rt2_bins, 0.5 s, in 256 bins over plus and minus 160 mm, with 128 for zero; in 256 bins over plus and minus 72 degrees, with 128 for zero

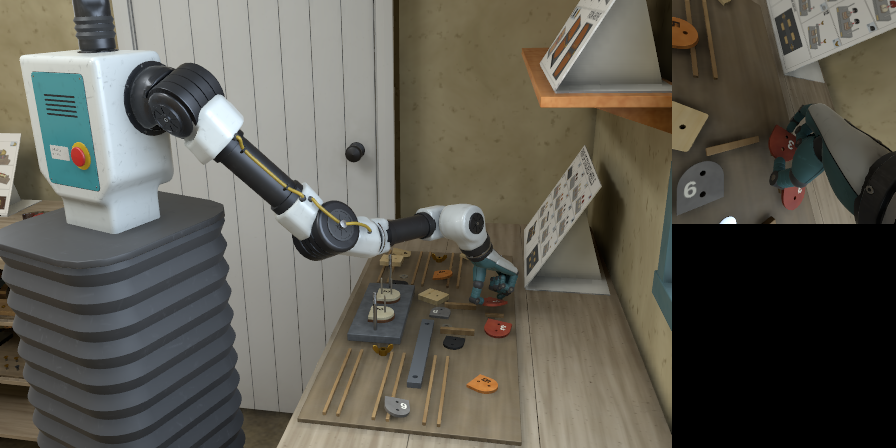R 500 -545 835, -13 -5 -99, 91 -40 -10, 28, tips 16 18 107, 16 77 108, 6 45 62, -10 42 56, -22 42 51. Base. Camera -781 -1001 1486, 79 52 -32, 54 -84 -4

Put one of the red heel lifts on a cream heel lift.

0 99 161 170 129 125 182 220 128 128 128 128 128 128 128 128 128 128 128 128 128 128 128 128 128 128
